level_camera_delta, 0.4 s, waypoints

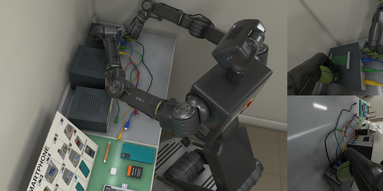R 16 1300 1207, -58 77 26, -6 28 -96, 8, tips 18 30 124, 17 62 126, 7 45 64, -10 43 56, -22 41 51. L -103 1248 1118, -1 100 6, 45 6 -89, 0, tips 15 -37 124, 16 -56 125, 7 -44 74, -10 -40 66, -21 -39 60. Base. Camera 1345, 7 84 54, 100 -8 0

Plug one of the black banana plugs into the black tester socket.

R511503501500500500499t499500500i499501500m500498508r500497507l501498505 L501520499499500500501t504496500i500499501m500500500r500500500l500500499 B500500500
